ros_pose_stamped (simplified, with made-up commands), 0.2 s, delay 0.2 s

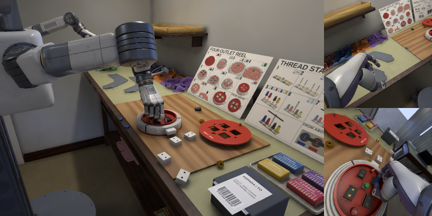R 455 -303 851, -1 -3 -100, -9 -100 3, 7, tips 18 30 107, 18 61 108, 7 45 64, -10 41 58, -21 41 52. L 422 360 1030, -10 -36 -93, -97 23 2, 27, tips 15 -14 124, 21 -77 125, 6 -34 76, -9 -32 67, -20 -34 61. Base. Camera 69 -959 1225, 49 78 -39, 85 -53 0
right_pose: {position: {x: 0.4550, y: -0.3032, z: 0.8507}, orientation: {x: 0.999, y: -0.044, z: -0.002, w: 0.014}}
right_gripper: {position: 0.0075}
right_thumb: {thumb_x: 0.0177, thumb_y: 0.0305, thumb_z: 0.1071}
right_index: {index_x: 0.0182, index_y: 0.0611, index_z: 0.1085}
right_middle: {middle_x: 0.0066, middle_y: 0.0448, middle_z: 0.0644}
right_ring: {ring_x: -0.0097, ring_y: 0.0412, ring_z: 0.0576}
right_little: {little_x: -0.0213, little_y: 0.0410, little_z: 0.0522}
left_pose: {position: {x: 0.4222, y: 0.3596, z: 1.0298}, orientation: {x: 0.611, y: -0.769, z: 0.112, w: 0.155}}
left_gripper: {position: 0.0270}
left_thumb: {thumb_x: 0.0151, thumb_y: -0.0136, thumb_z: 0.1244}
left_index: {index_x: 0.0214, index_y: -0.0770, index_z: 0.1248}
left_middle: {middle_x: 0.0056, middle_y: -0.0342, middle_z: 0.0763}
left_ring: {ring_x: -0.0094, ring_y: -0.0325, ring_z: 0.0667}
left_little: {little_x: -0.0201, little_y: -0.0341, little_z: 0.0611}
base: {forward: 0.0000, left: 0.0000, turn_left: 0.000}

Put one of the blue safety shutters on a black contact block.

right_pose: {position: {x: 0.4536, y: -0.3013, z: 0.8477}, orientation: {x: 0.991, y: -0.043, z: -0.116, w: -0.050}}
right_gripper: {position: 0.0000}
right_thumb: {thumb_x: 0.0177, thumb_y: 0.0344, thumb_z: 0.1049}
right_index: {index_x: 0.0190, index_y: 0.0558, index_z: 0.1061}
right_middle: {middle_x: 0.0066, middle_y: 0.0444, middle_z: 0.0646}
right_ring: {ring_x: -0.0098, ring_y: 0.0407, ring_z: 0.0581}
right_little: {little_x: -0.0210, little_y: 0.0410, little_z: 0.0522}
left_pose: {position: {x: 0.4221, y: 0.3596, z: 1.0298}, orientation: {x: 0.611, y: -0.769, z: 0.112, w: 0.155}}
left_gripper: {position: 0.0269}
left_thumb: {thumb_x: 0.0153, thumb_y: -0.0136, thumb_z: 0.1244}
left_index: {index_x: 0.0214, index_y: -0.0768, index_z: 0.1248}
left_middle: {middle_x: 0.0056, middle_y: -0.0339, middle_z: 0.0765}
left_ring: {ring_x: -0.0089, ring_y: -0.0323, ring_z: 0.0672}
left_little: {little_x: -0.0188, little_y: -0.0338, little_z: 0.0617}
